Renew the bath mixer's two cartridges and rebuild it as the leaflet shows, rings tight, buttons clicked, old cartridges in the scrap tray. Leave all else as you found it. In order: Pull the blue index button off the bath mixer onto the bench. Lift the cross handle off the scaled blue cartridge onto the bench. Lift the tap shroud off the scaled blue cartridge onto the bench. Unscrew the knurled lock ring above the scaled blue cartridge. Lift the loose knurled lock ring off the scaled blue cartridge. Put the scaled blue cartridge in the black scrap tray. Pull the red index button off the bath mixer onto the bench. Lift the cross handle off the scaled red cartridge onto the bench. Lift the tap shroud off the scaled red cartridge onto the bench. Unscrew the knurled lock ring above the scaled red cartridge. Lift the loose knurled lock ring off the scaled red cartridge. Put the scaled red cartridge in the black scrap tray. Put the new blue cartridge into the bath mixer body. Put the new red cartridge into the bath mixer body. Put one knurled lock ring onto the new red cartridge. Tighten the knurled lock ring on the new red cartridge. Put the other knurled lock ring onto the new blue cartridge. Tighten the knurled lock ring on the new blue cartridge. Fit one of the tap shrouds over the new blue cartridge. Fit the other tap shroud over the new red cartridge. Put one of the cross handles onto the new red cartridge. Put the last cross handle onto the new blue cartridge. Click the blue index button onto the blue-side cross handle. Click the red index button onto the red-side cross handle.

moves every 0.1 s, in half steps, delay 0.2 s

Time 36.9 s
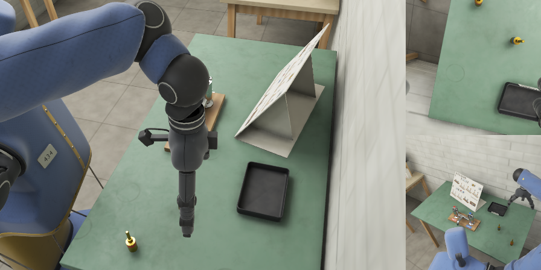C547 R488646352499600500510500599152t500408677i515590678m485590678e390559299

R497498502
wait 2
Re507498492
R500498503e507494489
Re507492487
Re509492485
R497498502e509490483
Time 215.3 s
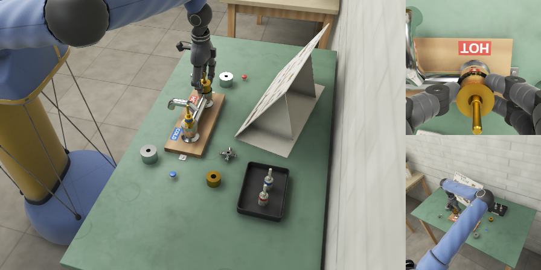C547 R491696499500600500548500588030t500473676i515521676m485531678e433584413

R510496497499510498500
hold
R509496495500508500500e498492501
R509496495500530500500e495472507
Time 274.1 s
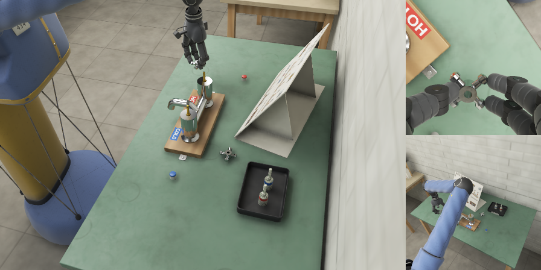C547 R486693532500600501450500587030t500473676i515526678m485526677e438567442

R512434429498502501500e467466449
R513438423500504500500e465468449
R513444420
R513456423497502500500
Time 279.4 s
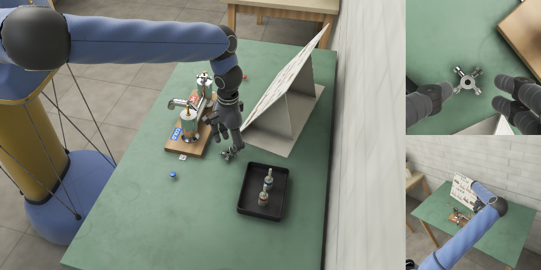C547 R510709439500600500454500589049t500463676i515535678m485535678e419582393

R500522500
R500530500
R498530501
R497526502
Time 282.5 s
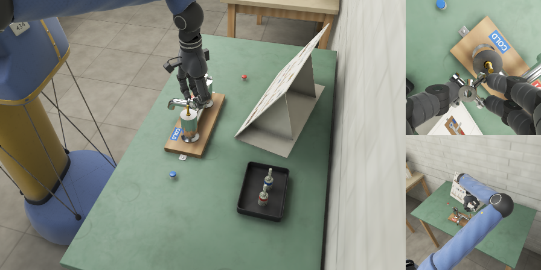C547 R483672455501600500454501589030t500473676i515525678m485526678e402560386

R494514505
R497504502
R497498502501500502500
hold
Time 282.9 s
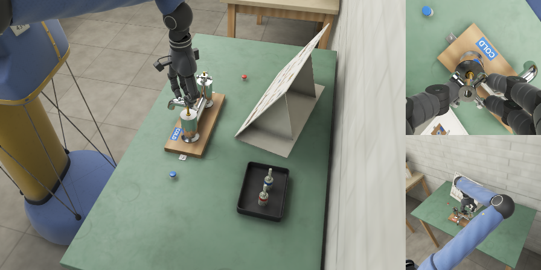C547 R479675457500600500454500589030t500473676i515525678m485526678e403561386

hold
R498502504500502500500
R498510504500504500500
R498516504
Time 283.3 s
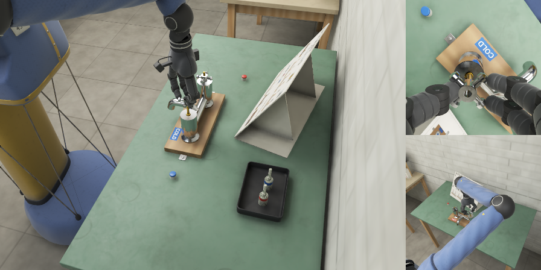C547 R479676458500600500454500589030t500473676i515525678m485526678e403562385

R498520504499502498500
R497524502e508512501
R497530502
R498528504
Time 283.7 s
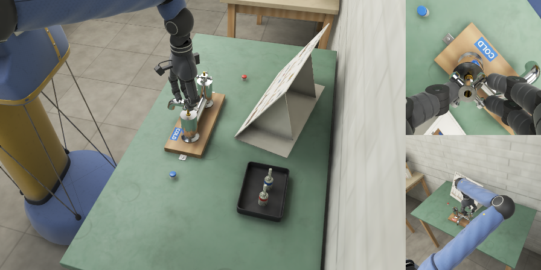C547 R479680458500600500456500590030t500473676i515525678m485526678e404564385

R498524501
R498512501
hold
R498498504
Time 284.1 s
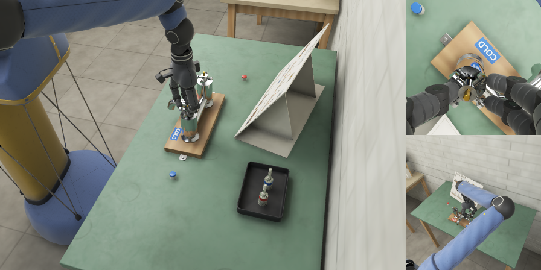C547 R479687458500600500456500590030t500473676i515525678m485526678e406567385

hold
Rt500507498i500495499m500495499
Rt500502500i500498500m500498500
R497498502500498500500t500499500i500501500m500501500
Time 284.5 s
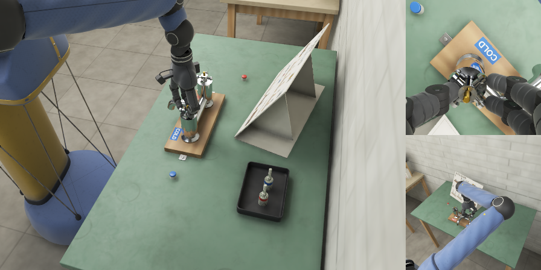C547 R479687458500600500456500590030t500473676i515525678m485526678e406567385

Rt500498500i500502500m500502500
R498496501500498500500t500497500i500503500m500503500
R500480503t500496500i500504500m500504500
R498460501t500494500i500506500m500505500
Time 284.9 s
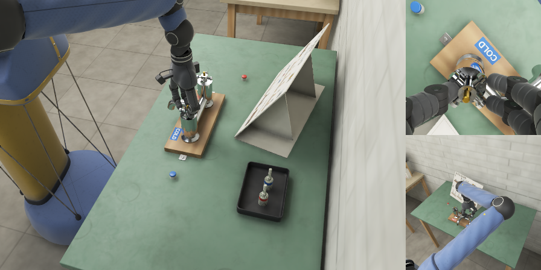C547 R479687458500600500455500589034t500471677i515527678m485528678e406567385

R496444498e484472502
R494438489
R487460462
R479488432m500501500
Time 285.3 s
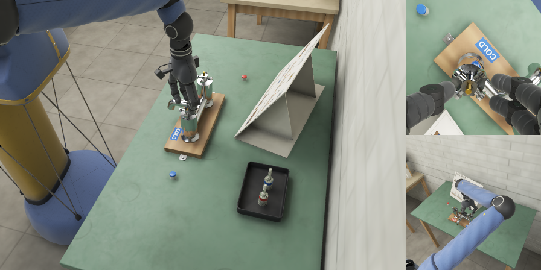C547 R479678457500600500454500589045t500465677i515533678m485532678e401561385

R474516413498498501500e453518448
R473534409t500501500e455528446
R474546416e459536448
R473556422500498500500e461540451
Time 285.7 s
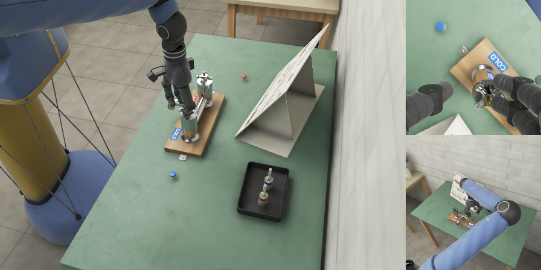C547 R474677441500600500454500589046t500464677i515533678m485533678e391565374

R477566429e468542457
R480576437
R483582450497500500500
R488580466
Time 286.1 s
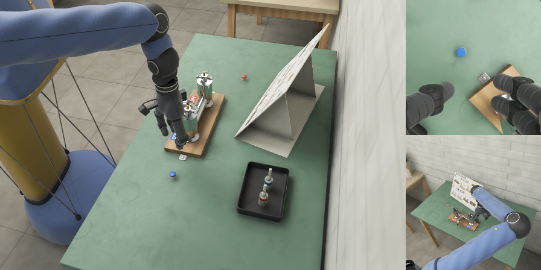C547 R469691424500600501453499588046t500465677i515533678m485534678e384574364

R492564483
R495542497e506524495
R498518501
hold
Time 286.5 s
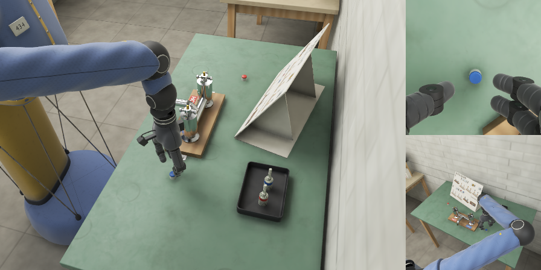C547 R467708417500600500453500588046t500465677i515533678m485534678e384582361

hold
hold
hold
R497508502t500505500i500495500m500495500
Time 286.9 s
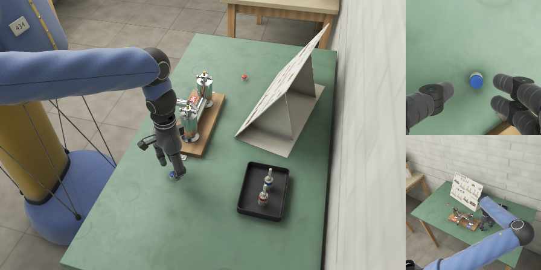C547 R467709417500600500453500588046t500465677i515533678m485534678e384582361

R497518502
R497526502t500505500i500495500m500495500
R500526503i500499500m500499500
R500522503t500505498i500496499m500496499
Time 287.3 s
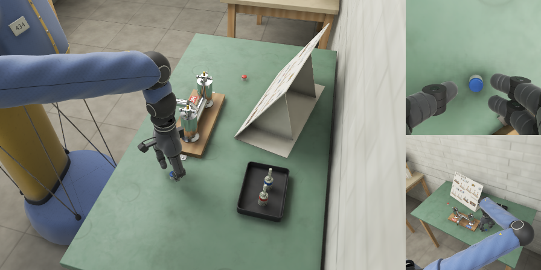C547 R467713417500600500453500588036t500470677i515529678m485529678e385584361

R497516502t500502500i500499500m500498500e502526493
R497506502t500505499i500496499m500496499
Rt500501500i500499500m500499500
Rt500498501i500500501m500500501
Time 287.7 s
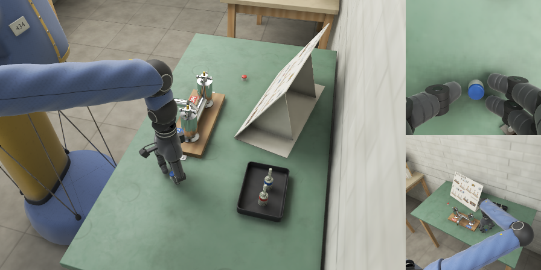C547 R467718417500600500453500588029t500474676i515526678m485526678e386588360

Ri500501501m500501501
Rt500503500i500497500m500497500
Rt500512500i500488500m500488500
Rt500512500i500488500m500488500
Rt500502499i500498499m500498499
Rt500506498i500495498m500495498
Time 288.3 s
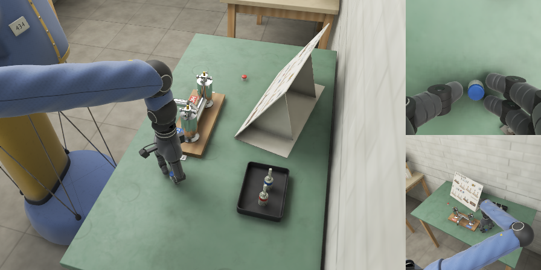C547 R467718417500600500453500588016t500481677i515520678m485520678e386588360

Rt500511496i500492497m500491497
R500494503t500513495i500490497m500489497
R500482503
R500464503t500507497i500494498m500493497
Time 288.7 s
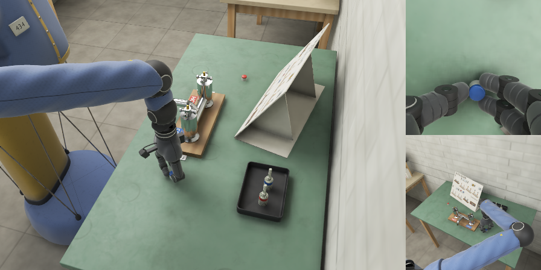C547 R467718417500600500453500588009t500485676i515516677m485516678e386588360

R500440510
R503422520
R509416534t500508497e502458516
R512416544t500510496i500493497m500492497e513456526
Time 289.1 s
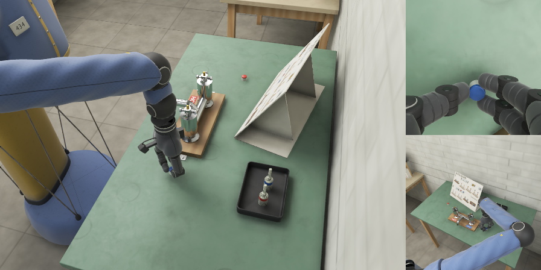C547 R468708418501600500453500588009t500484676i515515677m485516678e384583361

R517420553t500511496i500491497m500491497e522460531
R519424559t500512495m500490496e527462534
R520428566t500510496i500493498m500492497e531462539
R520434571t500507497i500495498m500493498e534466542
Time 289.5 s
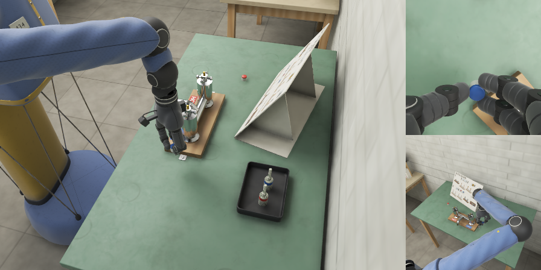C547 R471691428501600500453501588008t500485676i515515677m485516677e388572367

R523440577i500494498e535452554
R524446578e533438563
R523458577t500508497e535456557
R521472568e534482542
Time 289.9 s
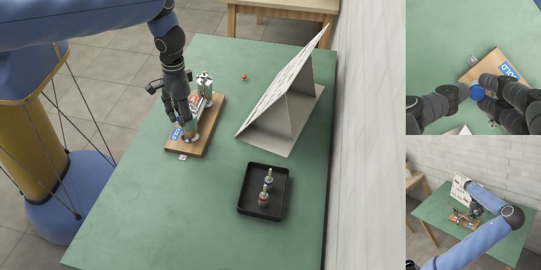C547 R476677443500600500453501588009t500484676i515515677m485516678e395560380

R513496546e527502524
R505514522e516512508
R501512507
hold
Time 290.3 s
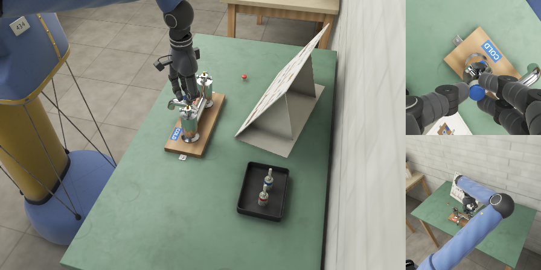C547 R480674455500600499453501588009t500484676i515515677m485516678e401558387

hold
hold
hold
R498506501
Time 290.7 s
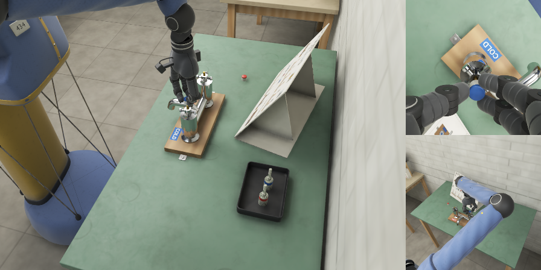C547 R480675455500600500453500588009t500484676i515515677m485516678e402559387

R498516501
R498518501
R498514501
R497514502
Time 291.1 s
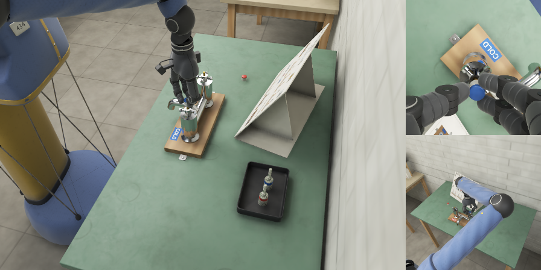C547 R480677455500600500453500588009t500484676i515515677m485516678e402560386

R497514502
R497512502
R498510504
R498510504t500510496i500493498m500492497
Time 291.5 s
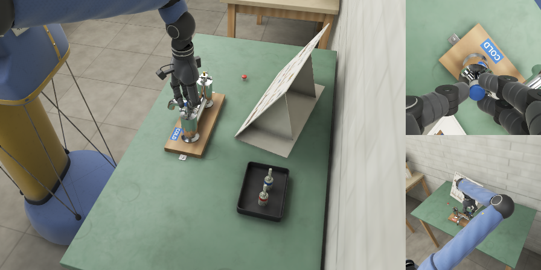C547 R480681455500600500453500588008t500485676i515515677m485516678e403562386

Rt500511496i500492498m500491497
Rt500512495i500492497
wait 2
R497502502
R497496502
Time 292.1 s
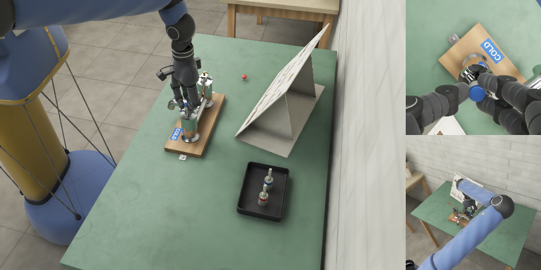C547 R480681455500600500453500588007t500485675i515514677m485515677e403563386

R497492502
R498490504
R498490504t500507498i500495498m500494498
Rt500508497i500493498m500493497
Rt500510496i500492497m500491497
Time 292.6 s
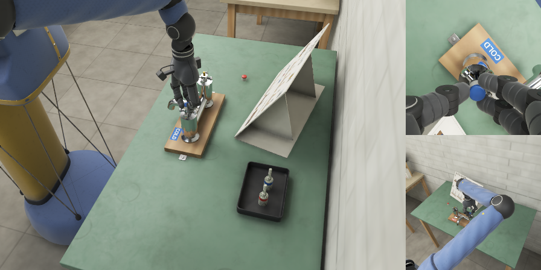C547 R480681455500600500453500588008t500485676i515515677m485515678e403562386

Rt500512495i500491496m500490496
Rt500509496i500493497m500493497
R497492502500498500500t500503499i500498499m500498499
Rt500499500i500501500m500501500
Rt500498500i500502500m500502500
R497492502500498500500t500497500i500503500m500503500
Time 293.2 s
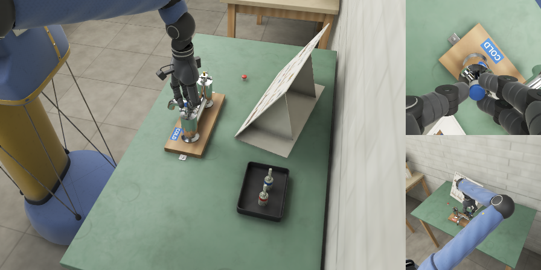C547 R480680455500600499452501588010t500483676i515516678m485516678e403562386

R498478501t500496500i500504500m500504500e496490501
R501464504t500491500i500509500m500510500e494482505
R510460523t500492500m500508500e507484518
R522466541m500505500e522488534
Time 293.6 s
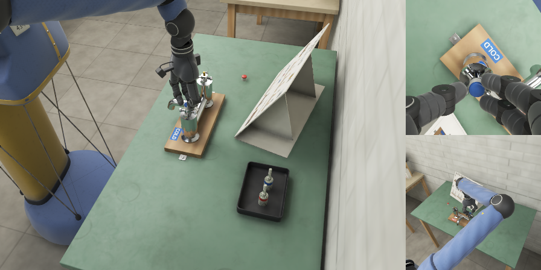C547 R480676455500600500451500587021t500478676i515521678m485522678e402559386

R538480564e542492553
R549492584t500499500e558500566
R554502590e564506574
R554508590e561512574
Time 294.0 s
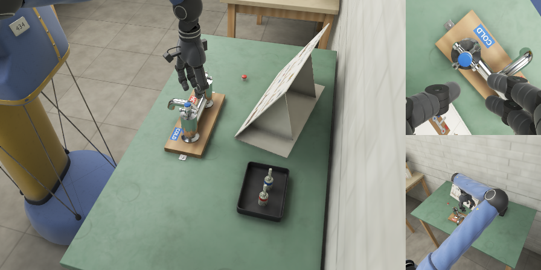C547 R488672468500600500451500587031t500472676i515526678m485526678e410557398

R551510590502500499500e559516578
R551512590e555520576
R551518587e555524579
R551522587e553526583
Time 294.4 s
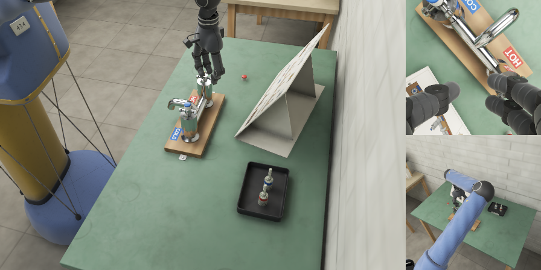C547 R501674488499600500451500587032t500472676i515526678m485526678e424559416

R551524587
R551526587500502497500
R550530585
R549534584
